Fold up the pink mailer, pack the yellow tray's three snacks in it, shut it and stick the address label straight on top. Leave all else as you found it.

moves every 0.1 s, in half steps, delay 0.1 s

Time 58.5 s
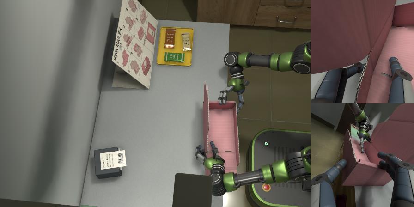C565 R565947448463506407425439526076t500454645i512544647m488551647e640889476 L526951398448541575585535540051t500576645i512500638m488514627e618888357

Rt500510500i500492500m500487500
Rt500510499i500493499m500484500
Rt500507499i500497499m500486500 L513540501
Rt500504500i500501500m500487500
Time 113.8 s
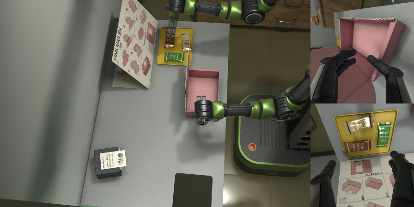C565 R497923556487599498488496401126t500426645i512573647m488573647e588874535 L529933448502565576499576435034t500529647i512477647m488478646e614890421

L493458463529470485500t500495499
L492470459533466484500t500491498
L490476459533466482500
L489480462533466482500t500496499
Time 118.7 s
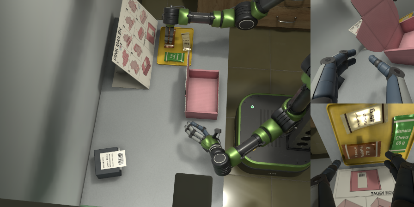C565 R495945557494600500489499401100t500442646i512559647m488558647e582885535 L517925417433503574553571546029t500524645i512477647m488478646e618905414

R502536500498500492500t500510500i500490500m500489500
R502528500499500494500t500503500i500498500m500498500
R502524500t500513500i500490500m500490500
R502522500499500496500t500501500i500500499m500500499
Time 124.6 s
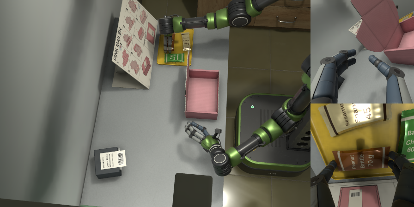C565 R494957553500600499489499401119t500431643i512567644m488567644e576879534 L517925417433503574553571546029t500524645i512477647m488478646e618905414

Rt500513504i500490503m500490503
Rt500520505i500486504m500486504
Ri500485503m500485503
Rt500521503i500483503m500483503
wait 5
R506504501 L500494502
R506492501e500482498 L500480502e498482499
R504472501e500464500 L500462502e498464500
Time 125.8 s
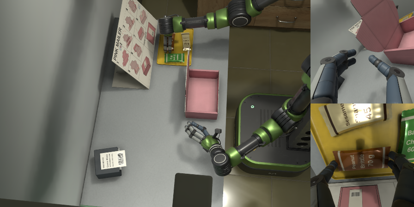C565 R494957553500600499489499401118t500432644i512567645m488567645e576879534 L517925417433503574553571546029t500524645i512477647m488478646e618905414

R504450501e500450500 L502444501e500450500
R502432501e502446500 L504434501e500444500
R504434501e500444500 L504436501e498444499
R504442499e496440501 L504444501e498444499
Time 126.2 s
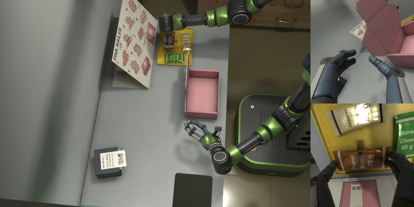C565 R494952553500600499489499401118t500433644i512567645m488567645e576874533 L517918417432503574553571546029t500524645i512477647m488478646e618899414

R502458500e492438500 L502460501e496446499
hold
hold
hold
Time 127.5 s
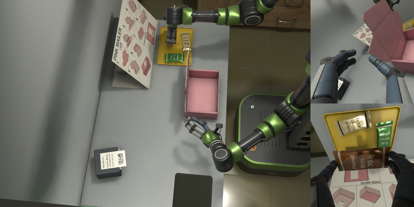C565 R501930546485599498489496401118t500433644i512567645m488567645e594878531 L517910417433503574553571546029t500524645i512477647m488478646e618890414

R634486439486500511500
R636496441486500510500
R635500437486500510500
R632500434486500510500
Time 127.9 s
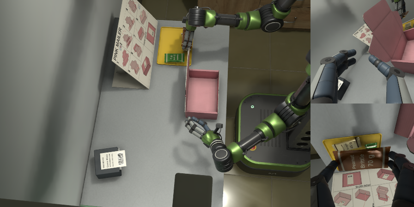C565 R522929536478597491490488401118t500433644i512567645m488567645e617888530 L517910417433503574553571546029t500524645i512477647m488478646e618890414

R614500417485500508500
R583502398485500506500
R543504377487500505500
R505506365488500503500
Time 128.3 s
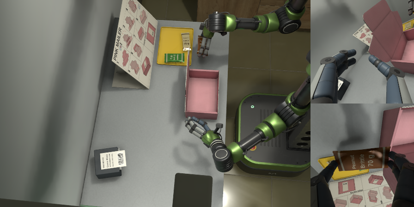C565 R537929520474595484490481402118t500433644i512567645m488567645e632891530 L517910417433503574553571546029t500524645i512477647m488478646e618890414

R479506361490500502500
R467506360490500500500
R463504361490500502500
R461504361490500502500
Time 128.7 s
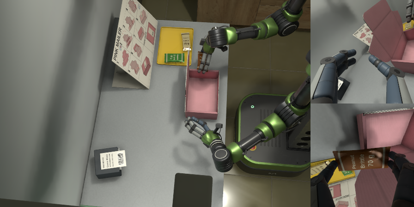C565 R532930498473594479490476403118t500433644i512567645m488567645e625889525 L517910417433503574553571546029t500524645i512477647m488478646e618890414

R463504361492500502500
R461504361492500502500
R468502384
R480500427494500501500
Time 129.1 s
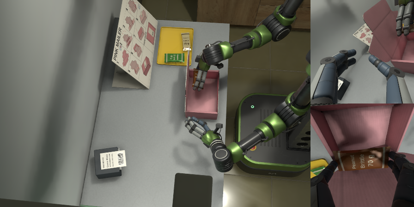C565 R526931475472593476490472404118t500433644i512567645m488567645e614885515 L517910417433503574553571546029t500524645i512477647m488478646e618890414

hold
hold
R502498501
hold
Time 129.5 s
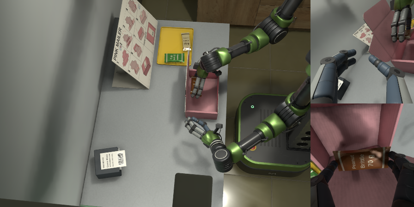C565 R525931471472592475490471405118t500433644i512567645m488567645e612885513 L517910417433503574553571546029t500524645i512477647m488478646e618890414

R502506501502498500500
R500540498511498493500
R500578498521498487500
R500600498527498483500
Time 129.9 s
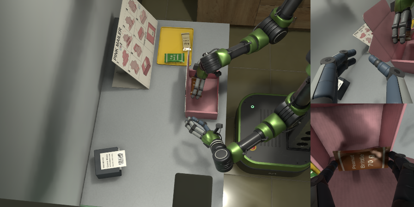C565 R525934471473594477491474404118t500433644i512567645m488567645e612884513 L517910417433503574553571546029t500524645i512477647m488478646e618890414

R500600498531498484500
R501592498530498487500
R501580498528498489500
R502554500519500493500
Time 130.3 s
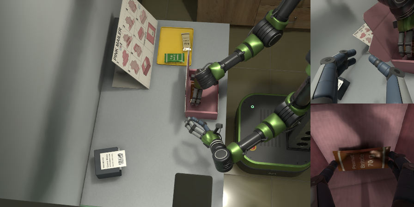C565 R524953471483598495490493401118t500433644i512567645m488567645e602878504 L517910417433503574553571546029t500524645i512477647m488478646e618890414

R502528500
R502508501
hold
hold
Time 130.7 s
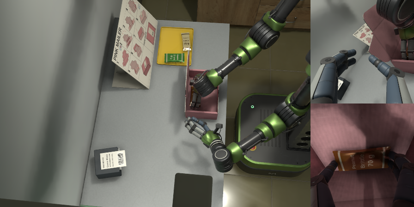C565 R525957470484599499490498401118t500433644i512567645m488567645e599875501 L517910417433503574553571546029t500524645i512477647m488478646e618890414

hold
Rt500510502i500492502m500492502
Rt500501500i500500501m500500501
Rt500498500i500502500m500502500
Rt500497500i500502500m500502500
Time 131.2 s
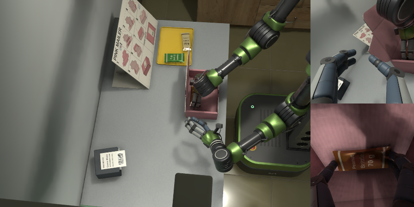C565 R525957470484599499490498401121t500431644i512570645m488570645e599875501 L517910417433503574553571546029t500524645i512477647m488478646e618890414

Rt500496500i500503500m500503500
Rt500493500i500506500m500506500
Rt500495501i500504501m500504501
Rt500498501i500501501m500501501
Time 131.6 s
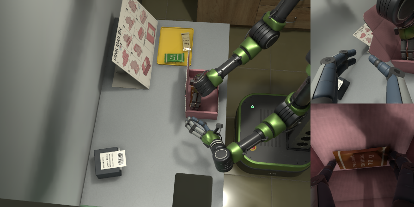C565 R525956470484599499490498401126t500424644i512575645m488575645e599875501 L517910417433503574553571546029t500524645i512477647m488478646e618890414

Ri500498501m500498501
Rt500502501
R502482501495500503500
R503456503485500506500
R503424505476500510500
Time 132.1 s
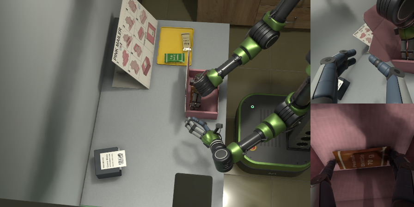C565 R525956470484599499490497401126t500425645i512573646m488573646e599876502 L517910417433503574553571546029t500524645i512477647m488478646e618890414

R506398509468500514500
R509386520467502516500
R516386541469502518500
R525406570478502513500
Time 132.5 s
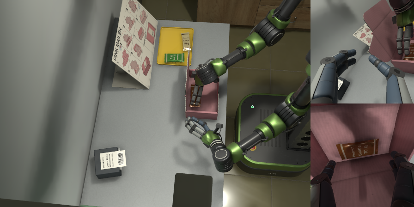C565 R525940472477596482490479403126t500426645i512573646m488573646e611884512 L517910417433503574553571546029t500524645i512477647m488478646e618890414

R534438601
R538466625499500502500
R541486636506500499500
R543494640508500498500
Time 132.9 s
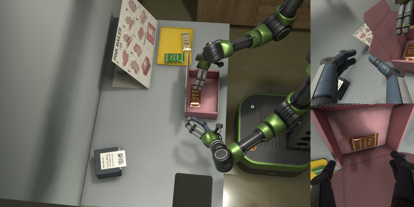C565 R530930487472593476491472404126t500426645i512573646m488573646e621888522 L517910417433503574553571546029t500524645i512477647m488478646e618890414

R543496640510500498500
R543496640510500498500
R540496641510498500500
R529498631513490501500
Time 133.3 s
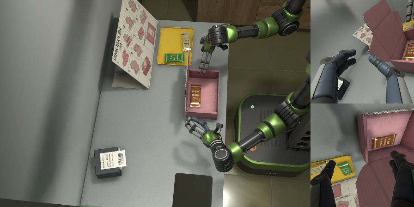C565 R536929510474594480491477403126t500426645i512573646m488573646e632890529 L517910417433503574553571546029t500524645i512477647m488478646e618890414

R509498615515478503500
R486500590517466504500
R470500565520458506500
R459502545520454506500
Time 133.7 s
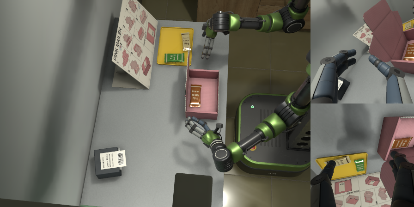C565 R537929528475595484503484401126t500426645i512573646m488573646e635891531 L517910417433503574553571546029t500524645i512477647m488478646e618890414

R457502535518452508500
R454502531518452508500
R456502529516452508500
R455500525516454508500
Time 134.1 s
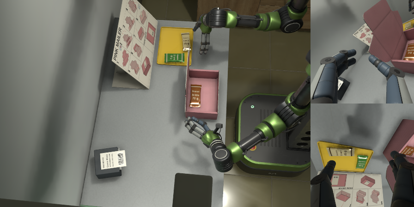C565 R530930534476596487530495405126t500426645i512573646m488573646e633891531 L517910417433503574553571546029t500524645i512477647m488478646e618890414

R454502521516454508500
R452502515516454508500
R453502509518452508500
R451502503516452508500
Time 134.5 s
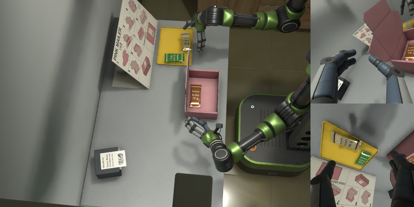C565 R522930537475596489554504416126t500426645i512573646m488573646e630890531 L517910417433503574553571546029t500524645i512477647m488478646e618890414

R452502497516452508500
R452504495516454506500
R451502491516454506500
R451502491516454508500
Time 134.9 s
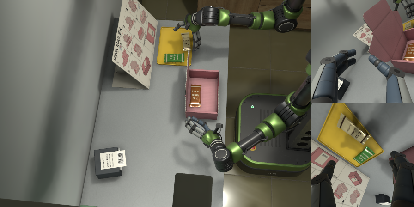C565 R514931537475596491574514434126t500426645i512573646m488573646e626890531 L517910417433503574553571546029t500524645i512477647m488478646e618890414

R452504489516452508500
R454506486516452508500
R457510482516452508500
R464520470516452506500
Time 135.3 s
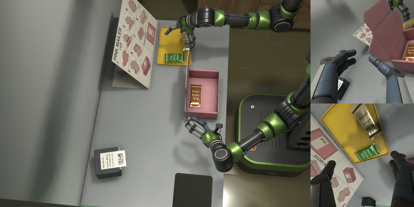C565 R506932535473596493588522458126t500426645i512573646m488573646e622889531 L517910417433503574553571546029t500524645i512477647m488478646e618890414

R472532453516452506500
R482534451514460507500
R494526465
hold
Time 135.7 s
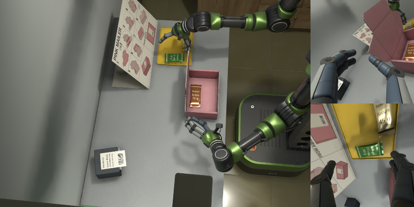C565 R501937528471596495595527483126t500426645i512573646m488573646e620889531 L517910417433503574553571546029t500524645i512477647m488478646e618890414

hold
hold
hold
R501522498501498485500t500506500i500494500m500494500
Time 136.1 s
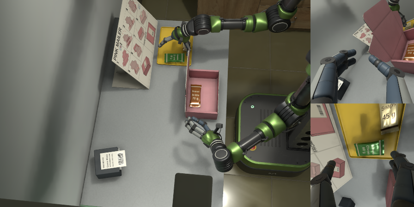C565 R501938527471595495595528486126t500426645i512573646m488573646e620889531 L517910417433503574553571546029t500524645i512477647m488478646e618890414

R501544494501498471500
R500562490501498461500t500505500i500495500m500495500
R500568490501498461500t500505500i500495500m500495500
R503566493503498469500t500502501i500498501m500498501
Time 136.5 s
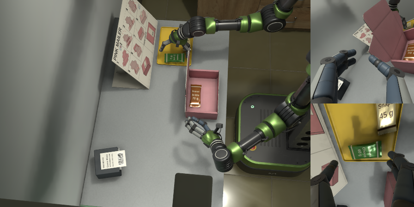C565 R501945526485599495598514487118t500432645i512567646m488567646e614887530 L517910417433503574553571546029t500524645i512477647m488478646e618890414

R503560495503498477500t500507501i500494501m500494501
R504554499503498485500t500502500i500498500m500498500
R502548500500500490500t500508501i500494501m500494501
R502536501t500499499i500500499m500500499
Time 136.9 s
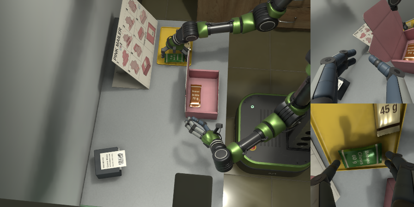C565 R501956525499600497599500488107t500438646i512562647m488562647e604883529 L517910417433503574553571546029t500524645i512477647m488478646e618890414

hold
R504512501500500500500
hold
Rt500498500i500500501m500501500
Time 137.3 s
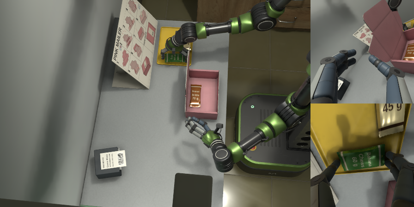C565 R501957525500600497599499488108t500437645i512563646m488562646e603883529 L517910417433502574553571546029t500524645i512477647m488478646e618890414

hold
Rt500509500i500489501m500491500
R504512501t500512500i500486501m500487500
Rt500513500m500487500
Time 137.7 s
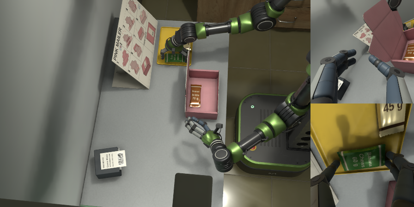C565 R501957525500600497599499488103t500440645i512561646m488558646e602882529 L517910417433503574553571546029t500524645i512477647m488478646e618890414

Rt500501501i500485501m500499501
Rt500500501i500485501m500500501
Ri500485501
Rt500509501i500496502m500493501
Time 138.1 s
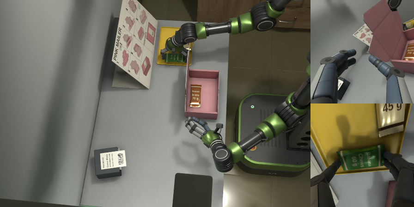C565 R501957525500600497599499488101t500439645i512556645m488559646e602882529 L517910417433502574553571546029t500524645i512477647m488478646e618890414

Rt500516501i500493502m500488501
Rt500521501i500489502m500484501
Rt500519501i500486502
Ri500484502m500484501
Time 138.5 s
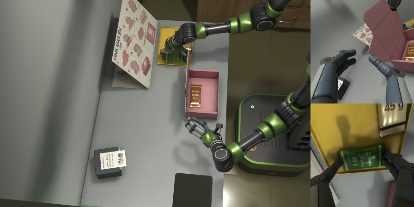C565 R500957525500600497599499488099t500442645i512558646m488558646e602882529 L517910417433503574553571546029t500524645i512477647m488478646e617890414

hold
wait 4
R509484504499500506500
R510456508499500513500
R510424516496502526500
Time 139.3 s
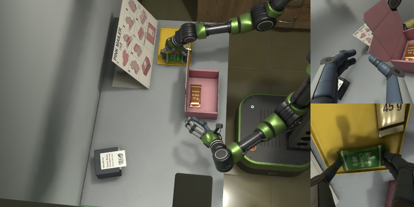C565 R501955525499600497599501488098t500442645i512557646m488558646e604884529 L517910417433503574553571546029t500524645i512477647m488478646e618890414

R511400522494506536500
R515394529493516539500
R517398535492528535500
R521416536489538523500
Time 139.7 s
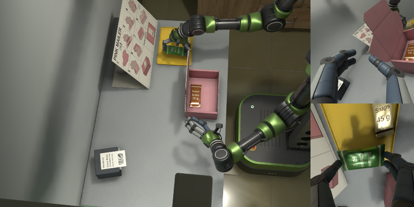C565 R502941528481598495597517483098t500442645i512557646m488558646e615887531 L517910417433503574553571546029t500524645i512477647m488478646e618890414

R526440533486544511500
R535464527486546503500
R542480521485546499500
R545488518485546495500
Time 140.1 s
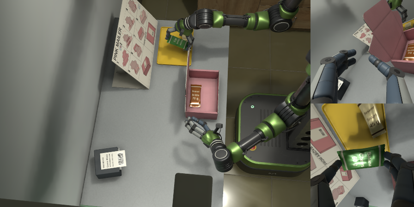C565 R507932534473596493587521456098t500442645i512557646m488558646e624889531 L517910417433503574553571546029t500524645i512477647m488478646e618890414

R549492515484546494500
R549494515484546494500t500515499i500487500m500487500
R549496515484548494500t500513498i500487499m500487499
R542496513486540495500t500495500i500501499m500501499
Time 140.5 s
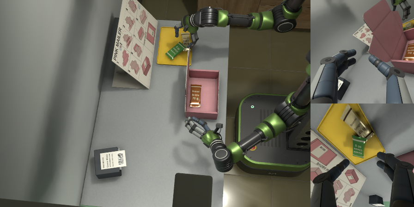C565 R515931536474596491573514433057t500465645i512539647m488539647e628890531 L517910417433503574553571546029t500524645i512477647m488478646e618890414

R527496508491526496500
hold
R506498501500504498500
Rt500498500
